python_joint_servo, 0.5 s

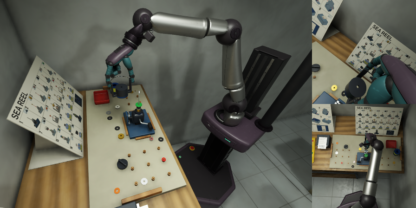R joints 59 24 35 65 8 62 -20, 567 -254 1136, 3 17 -98, 99 -15 1, 55, tips 14 -3 125, 15 90 126, 6 45 63, -10 43 56, -22 42 50. Torso joints 576. Base. Camera 809 232 1484, -52 -57 -64, -79 61 9
arm.servo_j([1.025, 0.427, 0.602, 1.131, 0.145, 1.088, -0.355])
arm.gripper.move(0.055)
arm.move_thumb(0.014, -0.003, 0.125)
arm.move_index(0.015, 0.090, 0.126)
arm.move_middle(0.006, 0.045, 0.063)
arm.move_ring(-0.010, 0.043, 0.056)
arm.move_little(-0.022, 0.042, 0.050)
torso.move(0.576)
base.move(0.000, 0.000, 0.000)

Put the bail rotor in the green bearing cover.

arm.servo_j([1.096, 0.535, 0.738, 0.950, 0.219, 1.406, -0.727])
arm.gripper.move(0.040)
arm.move_thumb(0.015, 0.011, 0.127)
arm.move_index(0.016, 0.076, 0.126)
arm.move_little(-0.021, 0.042, 0.051)
